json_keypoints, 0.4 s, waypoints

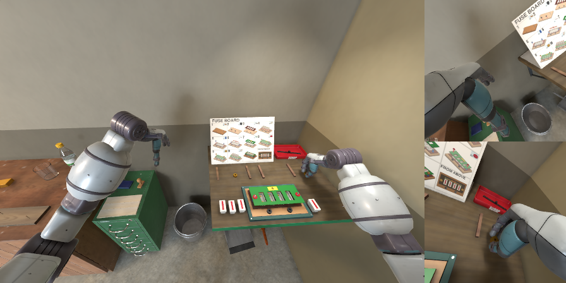R 711 -486 60, 0 -1 -100, 99 -15 0, 14, tips 22 41 153, 34 75 154, 9 76 155. L 650 298 210, 0 0 -100, -100 0 0, 119, tips 21 13 152, 30 -130 154, 6 -130 154. Base. Camera 141 7 683, 79 6 -61, 8 -100 0
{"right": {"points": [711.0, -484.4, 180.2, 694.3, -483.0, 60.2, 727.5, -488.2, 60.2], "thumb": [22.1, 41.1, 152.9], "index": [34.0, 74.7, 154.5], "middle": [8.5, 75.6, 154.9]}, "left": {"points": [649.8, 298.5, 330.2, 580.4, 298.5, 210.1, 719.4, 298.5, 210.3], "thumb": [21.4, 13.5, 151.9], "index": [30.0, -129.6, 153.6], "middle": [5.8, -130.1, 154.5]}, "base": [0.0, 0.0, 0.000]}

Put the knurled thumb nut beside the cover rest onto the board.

{"right": {"points": [644.3, -436.4, 212.7, 633.0, -437.0, 92.8, 653.3, -436.4, 92.6], "thumb": [23.1, 55.1, 148.9], "index": [33.0, 69.2, 152.5], "middle": [8.4, 69.2, 152.3]}, "left": {"points": [649.1, 298.4, 330.3, 579.7, 298.5, 210.3, 718.7, 298.5, 210.4]}}
